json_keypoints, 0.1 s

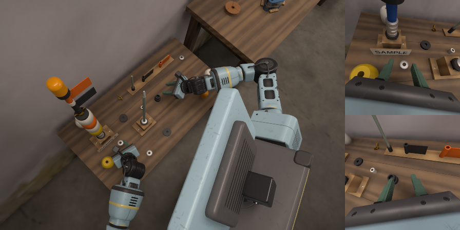R 553 -356 680, 69 14 -71, 19 -98 0, 45. L 599 30 666, 63 -31 -71, -45 -89 0, 47. Base. Camera 406 117 1698, 4 -33 -94, -87 -48 13
{"right": {"points": [469.7, -372.7, 765.2, 546.6, -324.4, 680.1, 558.8, -388.6, 679.8]}, "left": {"points": [523.6, 66.8, 750.9, 584.3, -0.5, 665.5, 614.2, 59.6, 665.8]}, "base": [0.0, 0.0, 0.000]}

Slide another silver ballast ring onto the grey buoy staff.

{"right": {"points": [475.2, -418.4, 760.2, 558.0, -381.3, 675.1, 561.1, -446.5, 674.8]}, "left": {"points": [526.4, 52.3, 741.5, 590.0, -12.5, 656.2, 617.8, 48.6, 657.0]}, "base": [-0.1, 0.1, 0.000]}
